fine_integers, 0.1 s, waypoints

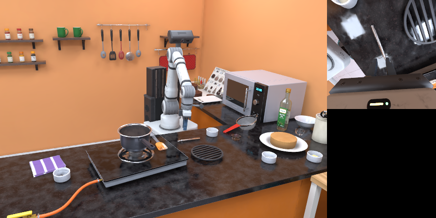R 439 -150 96, -5 -2 -100, 86 -51 -4, 23. Base. Camera 1650 -1088 740, -79 51 -33, 54 84 2
43885,-15009,9558,-27155,-15575,828,2327,0,0,0

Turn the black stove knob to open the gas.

43439,-20194,11878,-27156,-12020,-3634,2327,-22,0,0
